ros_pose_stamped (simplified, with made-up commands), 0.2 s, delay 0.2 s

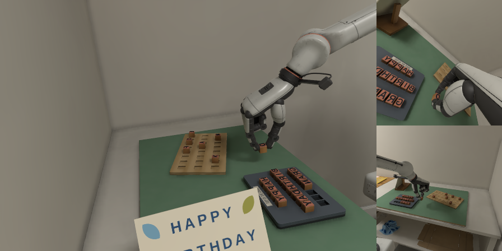R 490 -194 90, -6 -12 -99, 96 -26 -3, 5, tips 21 47 176, 23 83 178, 9 63 89, -14 60 80, -31 59 72. Base. Camera 890 456 431, -25 -91 -34, -95 30 -9
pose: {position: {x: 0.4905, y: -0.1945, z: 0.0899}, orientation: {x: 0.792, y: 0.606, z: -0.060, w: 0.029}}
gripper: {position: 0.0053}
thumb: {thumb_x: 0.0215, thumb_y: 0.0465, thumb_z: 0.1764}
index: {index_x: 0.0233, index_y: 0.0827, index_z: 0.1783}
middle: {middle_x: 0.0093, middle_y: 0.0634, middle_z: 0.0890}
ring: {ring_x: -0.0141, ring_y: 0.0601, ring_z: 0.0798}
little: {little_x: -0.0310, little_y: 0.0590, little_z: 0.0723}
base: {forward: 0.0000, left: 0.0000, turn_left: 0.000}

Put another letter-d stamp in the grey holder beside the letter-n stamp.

pose: {position: {x: 0.4796, y: -0.0945, z: 0.0887}, orientation: {x: 0.768, y: 0.635, z: -0.082, w: 0.024}}
gripper: {position: 0.0000}
thumb: {thumb_x: 0.0236, thumb_y: 0.0649, thumb_z: 0.1706}
index: {index_x: 0.0258, index_y: 0.0650, index_z: 0.1720}
middle: {middle_x: 0.0093, middle_y: 0.0634, middle_z: 0.0888}
ring: {ring_x: -0.0143, ring_y: 0.0604, ring_z: 0.0794}
little: {little_x: -0.0304, little_y: 0.0590, little_z: 0.0723}
base: {forward: 0.0000, left: -0.0001, turn_left: 0.000}
